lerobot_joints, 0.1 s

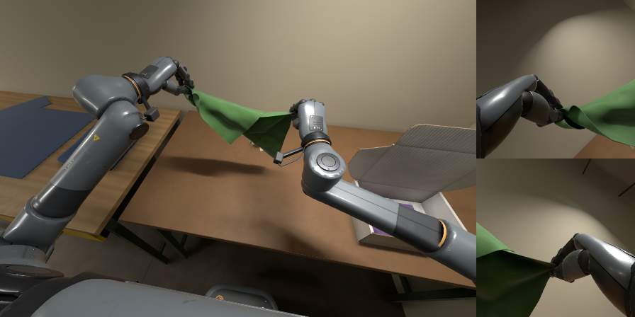R joints 32 57 -54 125 -40 -60 101, 593 -90 326, 85 16 -49, 51 -4 86, 0, tips 16 41 124, 24 53 126, 6 50 126, -13 47 121. L joints 8 53 1 134 37 -43 27, 587 229 388, 67 -27 -69, -64 25 -72, 0, tips 16 -38 124, 24 -51 125, 6 -51 125, -13 -47 121. Torso joints 713. Base. Head 9 49. Camera 128 12 625, 65 10 -75, 15 -99 0
{"right_j1.pos": 32.4, "right_j2.pos": 57.3, "right_j3.pos": -53.9, "right_j4.pos": 124.5, "right_j5.pos": -39.9, "right_j6.pos": -60.0, "right_j7.pos": 101.2, "right_grip.pos": 0, "right_thumb_x.pos": 16.1, "right_thumb_y.pos": 40.7, "right_thumb_z.pos": 124.4, "right_index_x.pos": 23.9, "right_index_y.pos": 52.6, "right_index_z.pos": 125.6, "right_middle_x.pos": 5.6, "right_middle_y.pos": 49.5, "right_middle_z.pos": 125.7, "right_ring_x.pos": -12.6, "right_ring_y.pos": 47.4, "right_ring_z.pos": 120.7, "left_j1.pos": 8.4, "left_j2.pos": 52.8, "left_j3.pos": 1.3, "left_j4.pos": 134.2, "left_j5.pos": 36.8, "left_j6.pos": -43.4, "left_j7.pos": 26.6, "left_grip.pos": 0, "left_thumb_x.pos": 16.1, "left_thumb_y.pos": -37.7, "left_thumb_z.pos": 124.2, "left_index_x.pos": 23.8, "left_index_y.pos": -51.5, "left_index_z.pos": 125.1, "left_middle_x.pos": 5.6, "left_middle_y.pos": -50.7, "left_middle_z.pos": 124.8, "left_ring_x.pos": -12.6, "left_ring_y.pos": -47.5, "left_ring_z.pos": 121.4, "t1.pos": 713.1, "forward.pos": 0.0, "left.pos": 0.0, "turn_left.pos": 0.0, "pan.pos": 8.6, "tilt.pos": 48.8}

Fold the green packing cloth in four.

{"right_j1.pos": 35.5, "right_j2.pos": 62.6, "right_j3.pos": -52.5, "right_j4.pos": 127.4, "right_j5.pos": -35.7, "right_j6.pos": -56.7, "right_j7.pos": 95.1, "right_grip.pos": 0, "right_thumb_x.pos": 19.7, "right_thumb_y.pos": 62.9, "right_thumb_z.pos": 115.9, "right_index_x.pos": 22.9, "right_index_y.pos": 39.4, "right_index_z.pos": 120.5, "right_middle_x.pos": 5.6, "right_middle_y.pos": 41.6, "right_middle_z.pos": 121.2, "right_ring_x.pos": -12.4, "right_ring_y.pos": 47.4, "right_ring_z.pos": 120.7, "left_j1.pos": 5.1, "left_j2.pos": 51.8, "left_j3.pos": 0.9, "left_j4.pos": 134.2, "left_j5.pos": 35.9, "left_j6.pos": -41.3, "left_j7.pos": 25.1, "left_grip.pos": 0, "left_thumb_x.pos": 19.4, "left_thumb_y.pos": -60.1, "left_thumb_z.pos": 115.6, "left_index_x.pos": 22.8, "left_index_y.pos": -37.5, "left_index_z.pos": 119.2, "left_middle_x.pos": 5.6, "left_middle_y.pos": -44.7, "left_middle_z.pos": 121.2, "left_ring_x.pos": -12.2, "left_ring_y.pos": -48.2, "left_ring_z.pos": 121.3, "t1.pos": 712.4, "forward.pos": 0.0, "left.pos": 0.0, "turn_left.pos": 0.0, "pan.pos": 8.7, "tilt.pos": 48.8}
